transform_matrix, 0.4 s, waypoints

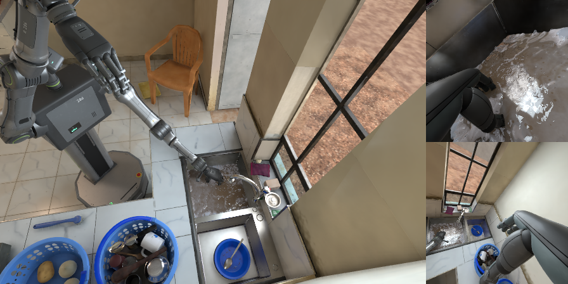R 592 -19 1659, 0 0 -100, 100 0 0, 114, tips 18 -13 147, 25 124 148, 5 125 149, -15 125 145, -33 123 122. L 844 319 638, 1 1 -100, -90 -43 -2, 46, tips 18 -23 148, 25 -87 149, 5 -87 149, -15 -88 145, -33 -91 130. Camera 1111 -315 2103, -26 52 -81, 83 55 8
right matrix: 0.000 1.000 -0.002 0.592 1.000 0.000 -0.002 -0.019 -0.002 -0.002 -1.000 1.659; gripper: 0.114; thumb: 0.018 -0.013 0.147; index: 0.025 0.124 0.148; middle: 0.005 0.125 0.149; ring: -0.015 0.125 0.145; little: -0.033 0.123 0.122
left matrix: 0.426 -0.904 0.014 0.844 -0.905 -0.426 0.006 0.319 0.000 -0.016 -1.000 0.638; gripper: 0.046; thumb: 0.018 -0.023 0.148; index: 0.025 -0.087 0.149; middle: 0.005 -0.087 0.149; ring: -0.015 -0.088 0.145; little: -0.033 -0.091 0.130

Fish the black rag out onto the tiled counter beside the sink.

right matrix: 0.000 1.000 -0.003 0.592 1.000 0.000 -0.002 -0.019 -0.002 -0.003 -1.000 1.659
left matrix: 0.426 -0.904 0.014 0.843 -0.904 -0.426 0.007 0.319 0.000 -0.016 -1.000 0.708; thumb: 0.018 -0.024 0.148; index: 0.025 -0.088 0.149
